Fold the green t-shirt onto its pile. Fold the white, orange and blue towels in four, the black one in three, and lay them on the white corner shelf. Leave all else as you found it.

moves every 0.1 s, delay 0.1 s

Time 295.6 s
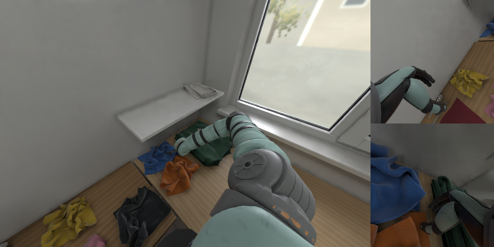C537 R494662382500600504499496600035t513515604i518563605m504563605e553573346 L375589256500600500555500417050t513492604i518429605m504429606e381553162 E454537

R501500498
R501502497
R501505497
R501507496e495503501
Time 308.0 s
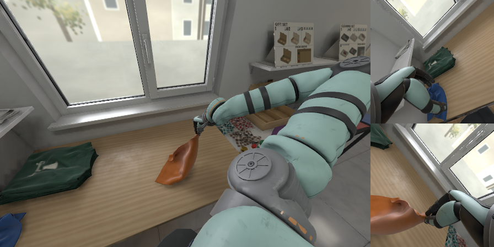C537 R515598360498600503454496589000t509531605i516543605m503537603e587521319 L374589256500600500555500417050t513492604i518429605m504429606e382553160 E454537

B492500432
B493500436
B494501440
B494501444
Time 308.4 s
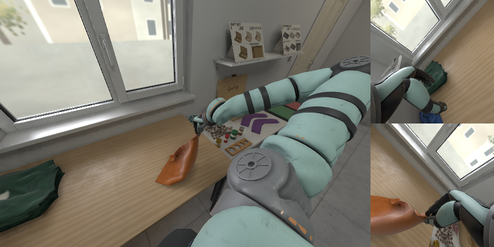C537 R515598360498600503454496589000t509531605i516542605m503538603e587521319 L374589256500600500555500417050t513492604i518429605m504429606e382553160 E454537

B495500450
B495500456
B496501461
B496501467
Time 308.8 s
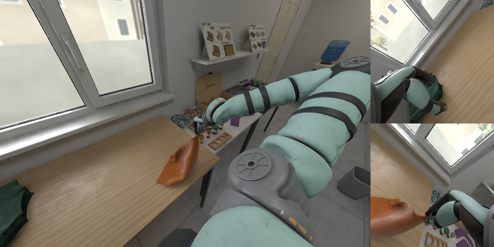C537 R515598360498600503454496589000t509531604i516542605m503538603e588521318 L374589256500600500555500417050t513492604i518429605m504429606e382553161 E454537

B497500474
B498500481
B499500487
B499500493
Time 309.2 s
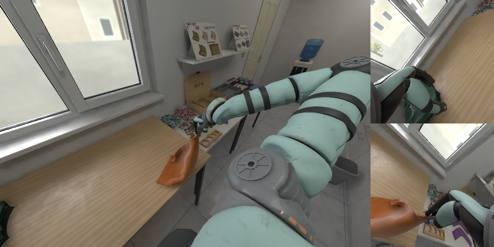C537 R515598360498600503454496589000t508531604i516542605m503538603e589521317 L374589256500600500555500417050t513492604i518429605m504429606e381553163 E454537

hold
hold
hold
E502500
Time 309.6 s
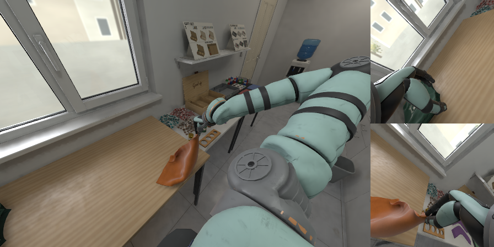C537 R515598360499600503454496589000t508531604i516542605m503538603e590521317 L374589256500600500555500417050t513492604i518429605m504429606e381553163 E454537

E518501
E547503
E581505
E608507
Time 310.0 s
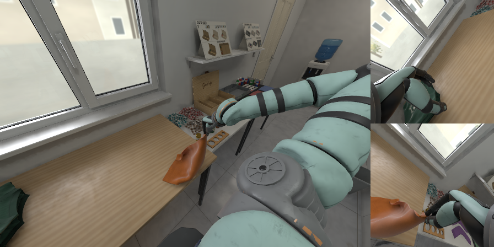C538 R530597357499600503465496594000t508531604i516542605m503538603e599520306 L379589270500600500545500411050t513492604i518429605m504429606e374553177 E461538

E622508
E619507
E599506
E566504
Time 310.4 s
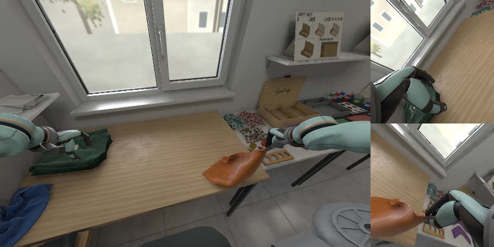C540 R590597325501600504515496599000t508531604i516542605m503538603e624520246 L415588324500600500495500400050t513492604i518429605m504429606e365552245 E490539

hold
hold
hold
hold
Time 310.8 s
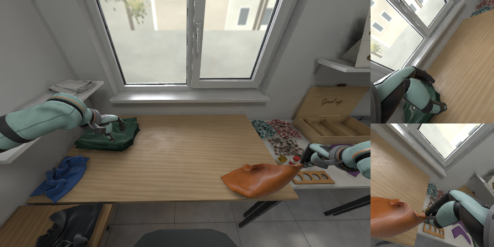C541 R604596309501600503532496595000t508531604i516542605m503538603e625519225 L432588337500600500479500402050t513492604i518429605m504429606e370552267 E500540

hold
hold
hold
hold
hold
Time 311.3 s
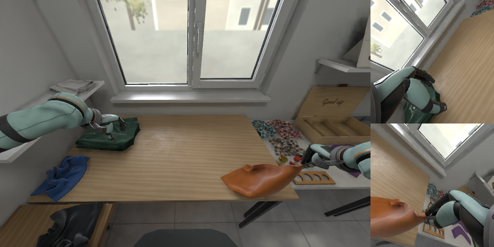C541 R605596309501600503532496595000t508531604i516542605m503538603e625519225 L432588337500600500479500402050t513492604i518429605m504429606e370552267 E500540

hold
hold
hold
hold
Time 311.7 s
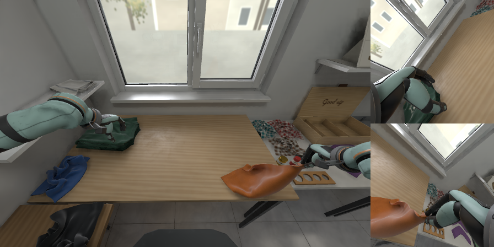C541 R605596309501600503532496595000t508531604i516542605m503538603e625519225 L432588337500600500479500402050t513492604i518429605m504429606e370552267 E500540

hold
hold
hold
R496494502500499500500 L500499499500500499500t500504500i500496500m500496500
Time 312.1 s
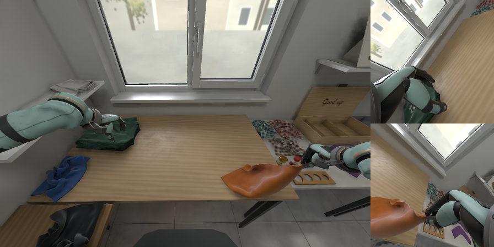C541 R605596309501600503532496595000t508531604i516542605m503538603e625519225 L432588337500600500479500402050t513492604i518429605m504429606e370552267 E500540

R492489506500498500500 L500500498500499497500t500505500i500495500m500495500
R488485510500497500500 L500500498499499495500
R485482512500495500500 L501501498499499493500
R481478515500494500500 L501503498499499492500
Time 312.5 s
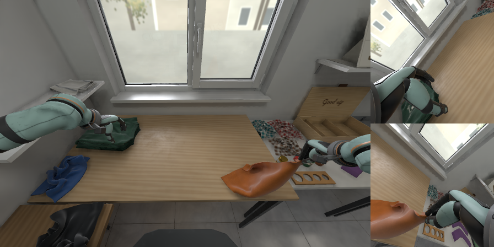C541 R602593312501600503529497596000t508531604i516542605m503538603e626520227 L432588337504600499479500402059t513496604i518425605m504425606e369552266 E500540

R479475516500494500500 L501503498498499492500
R477475517501494500500 L501503498498499492500
R477476516501494500500 L502503499499498491500
R476476515500494500500 L502504499499498490500
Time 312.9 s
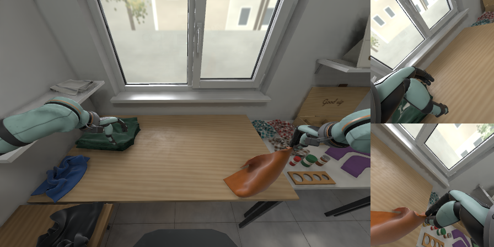C541 R592583319501600503520496598000t509531604i516542605m503538603e628524234 L434590336516599497481500402060t513497604i518425605m504424606e368553264 E500540

R475476515500494500500 L502504499499499490500
R475476515501495500500 L503504499499498490500
R474476514501496500500 L503505498498498489500
R474477513501496501500 L503505498498498488500
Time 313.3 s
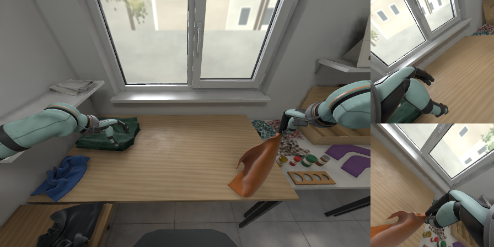C541 R582573326501600504512496599000t509531604i516542605m503538603e629529246 L435592336531595496484501401060t513497604i518425605m504424606e367556261 E500540

R474477512502495500500 L504506499499498489500
R473477512502495500500 L504506499499499489500
R472478512501495500500 L504506499499499488500
R471479511501495500500 L505507499499498489500
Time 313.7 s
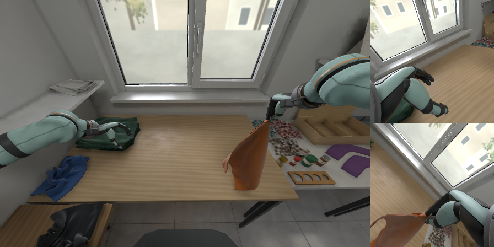C541 R570563333501600505505495600000t509531605i516542605m503538603e627531261 L438595336548588494486500401060t513497604i518425605m504424606e367559258 E500540

R471480511501496500500 L505508499499498489500
R470482510502496500500 L506508499499498488500
R469483509502495500500 L506507498498498487500
R469483509502496501500 L507508498499498487500
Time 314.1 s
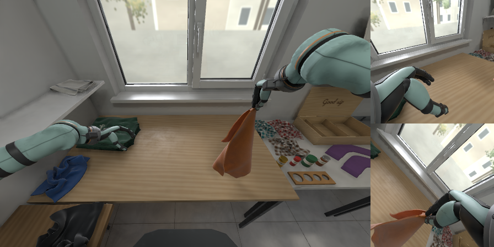C541 R557555338501600507498493600000t509531605i516542605m503538603e620531275 L440599336563578494489501401060t513497604i518425605m504424606e367565256 E500540

R468485508502496501500 L507509499499498487500
R467486508502496500500 L508509499499498486500
R467487507501497500500 L509509498500498486500
R470489506501497501500 L508508498500498488500
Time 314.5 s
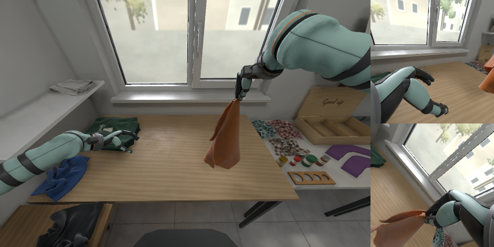C541 R542548343500600509491491599000t509531605i516542605m503538603e610528287 L444603336578563494492500400060t513497604i518425605m504424606e368574253 E500540

R474490504502497501500 L507507499499499490500
R481493502502498500500 L507505499499499492500
R487495502501498500500 L505503498500499495500
R494496500 L503501498500500497500
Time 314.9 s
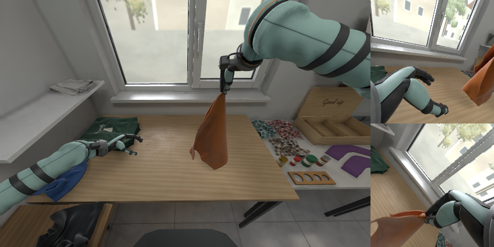C541 R530545346500600510488490599000t509531605i516542605m503538603e601525294 L448606336587549495495500400060t513497604i518425605m504424606e372584251 E500540

L502499499500500499500
hold
R501499499
hold
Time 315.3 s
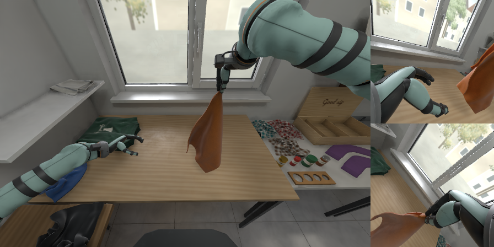C541 R528544346499599510486490599000t509531605i516542605m503538603e600525295 L448607336588547496495500400060t513497604i518425605m504424606e372585250 E500540

hold
R502498498
hold
hold
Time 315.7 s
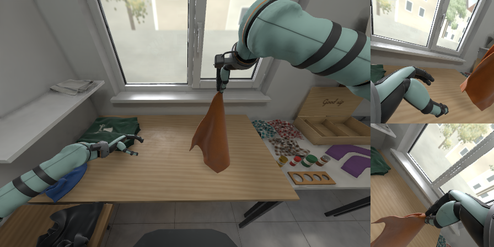C541 R528544346499599510486490599000t509531605i516542605m503538603e600525295 L448607336588547496495500400060t513497604i518425605m504424606e372585250 E500540

hold
hold
R501499499 L501499499
hold
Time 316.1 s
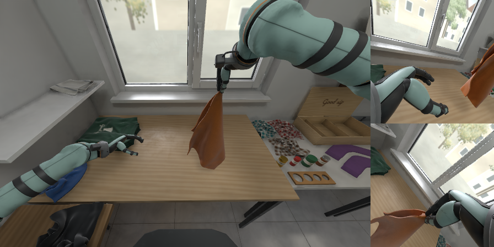C541 R529544346499599510486490599000t509531605i516542605m503538603e600525295 L448607336588547496495500400060t513497604i518425605m504424606e372585251 E500540

hold
hold
hold
hold
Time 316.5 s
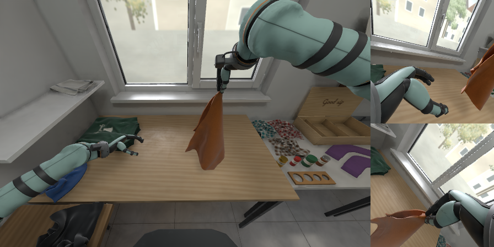C541 R529544346499599510486490599000t509531605i516542605m503538603e600525295 L448607336588547496495500400060t513497604i518425605m504424606e372585250 E500540

hold
hold
hold
hold
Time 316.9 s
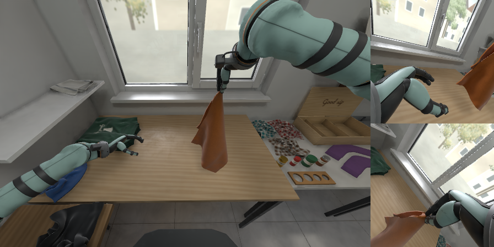C541 R529544346499599510486490599000t509531605i516542605m503538603e600525295 L448607336588547496495500400060t513497604i518425605m504424606e372585251 E500540

hold
hold
hold
hold
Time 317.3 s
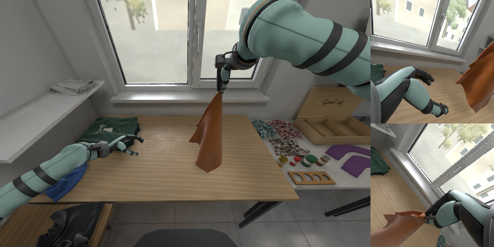C541 R529544346499599510486490599000t509531605i516542605m503538603e600525295 L448607336588547496495500400060t513497604i518425605m504424606e372585251 E500540

hold
hold
hold
hold
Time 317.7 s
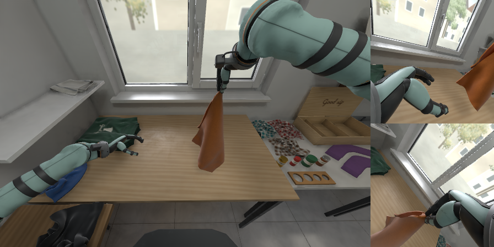C541 R529544346499599510486490599000t509531605i516542605m503538603e600525295 L448607336588547496495500400060t513497604i518425605m504424606e372585251 E500540

hold
hold
hold
hold
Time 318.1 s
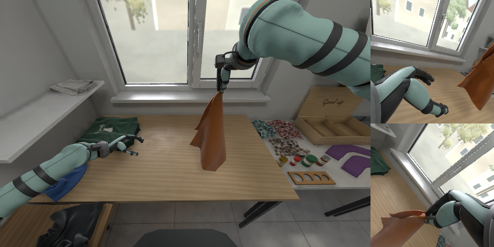C541 R529544346499599510486490599000t509531605i516542605m503538603e600525295 L448607336588547496495500400060t513497604i518425605m504424606e372585251 E500540

hold
hold
hold
hold
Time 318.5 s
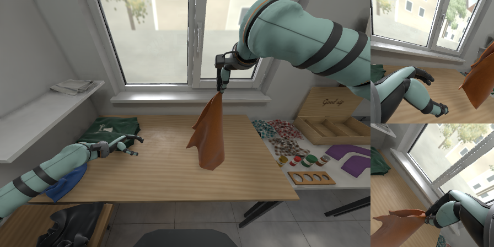C541 R529544346499599510486490599000t509531605i516542605m503538603e600525295 L448607336588547496495500400060t513497604i518425605m504424606e372585251 E500540

hold
hold
hold
hold
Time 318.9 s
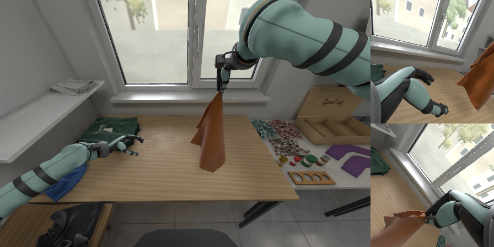C541 R529544346499599510486490599000t509531605i516542605m503538603e600525295 L448607336588547496495500400060t513497604i518425605m504424606e372585251 E500540

hold
hold
hold
hold
